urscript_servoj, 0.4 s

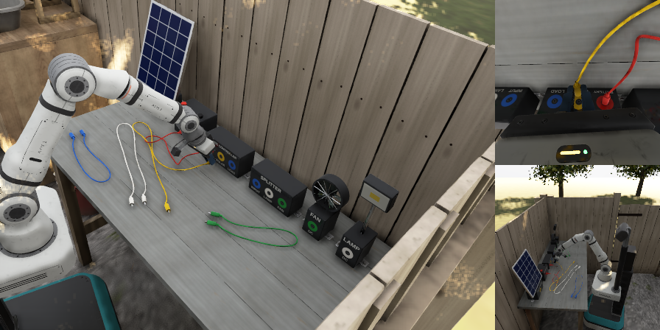R joints -2 27 103 0 25 -15, 679 16 54, 43 1 -90, -26 96 -11, 13. Torso joints 371. Base. Camera 166 -963 986, 43 63 -65, 87 -49 11
servoj([-0.0273, 0.4641, 1.7949, -0.0063, 0.4381, -0.2572])
rq_move(226)
set_torso([0.371])
set_base([0.000, 0.000, 0.0000])

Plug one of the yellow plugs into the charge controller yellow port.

servoj([-0.0286, 0.4696, 1.7852, -0.0082, 0.4418, -0.2542])
rq_move(255)
